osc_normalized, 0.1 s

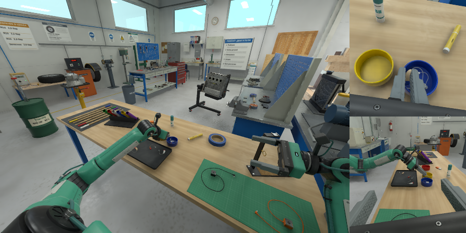R 580 -18 227, -4 100 -7, 98 5 17, 110. L 669 437 63, 76 -5 -65, -7 -100 0, 9. Camera 133 50 545, 75 46 -47, 52 -85 0

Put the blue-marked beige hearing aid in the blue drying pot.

[0.000, 0.000, 0.000, 0.000, 0.000, 0.000, -1.00, 0.022, -0.030, -0.012, 0.003, -0.004, 0.073, 0.87]
